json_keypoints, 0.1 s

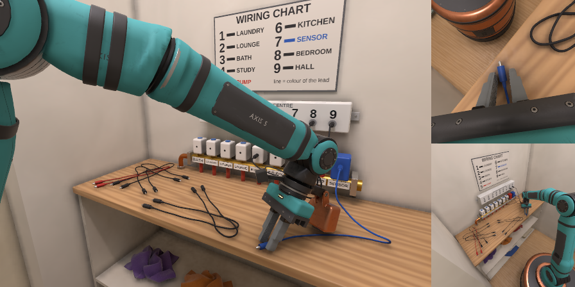R 547 -364 17, -32 33 -89, 71 71 1, 22. Camera 80 -456 366, 88 41 -25, 42 -91 -2
{"arm": {"points": [585.4, -403.6, 123.0, 532.3, -378.4, 16.3, 561.7, -348.9, 16.8]}}

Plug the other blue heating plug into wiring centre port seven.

{"arm": {"points": [585.5, -403.5, 122.8, 540.0, -370.7, 16.3, 554.1, -356.6, 16.5]}}
